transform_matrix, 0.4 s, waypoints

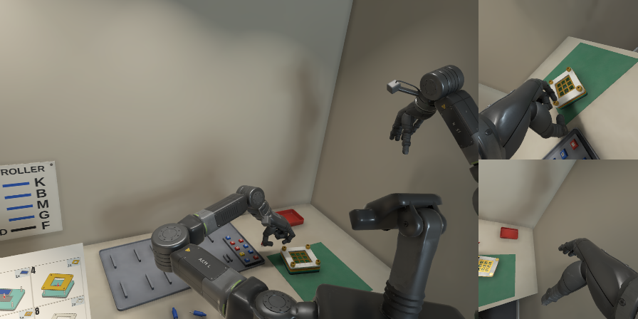R 545 -85 1293, 0 0 -100, 100 -1 0, 96, tips 15 -12 123, 21 106 124, 4 106 125, -13 107 122, -28 104 102. L 532 212 878, 3 -5 -100, -41 91 -5, 19, tips 16 -24 106, 17 -71 108, 6 -44 74, -10 -40 66, -21 -40 59. Base. Camera -459 280 1599, 92 8 -39, 14 -99 10
right matrix: 0.006 1.000 0.003 0.545 1.000 -0.006 0.000 -0.085 0.000 0.003 -1.000 1.293; gripper: 0.096; thumb: 0.015 -0.012 0.123; index: 0.021 0.106 0.124; middle: 0.004 0.106 0.125; ring: -0.013 0.107 0.122; little: -0.028 0.104 0.102
left matrix: -0.912 -0.410 0.025 0.532 -0.411 0.910 -0.047 0.212 -0.003 -0.053 -0.999 0.878; gripper: 0.019; thumb: 0.016 -0.024 0.106; index: 0.017 -0.071 0.108; middle: 0.006 -0.044 0.074; ring: -0.010 -0.040 0.066; little: -0.021 -0.040 0.059
base: 0.000 0.000 0.000

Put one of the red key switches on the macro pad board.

right matrix: 0.006 1.000 0.002 0.545 1.000 -0.006 0.000 -0.085 0.000 0.002 -1.000 1.294
left matrix: -0.763 -0.645 0.042 0.532 -0.646 0.761 -0.052 0.272 0.002 -0.067 -0.998 0.845; gripper: 0.006; thumb: 0.017 -0.032 0.107; index: 0.018 -0.060 0.108; middle: 0.006 -0.043 0.075; ring: -0.010 -0.041 0.065; little: -0.021 -0.039 0.059
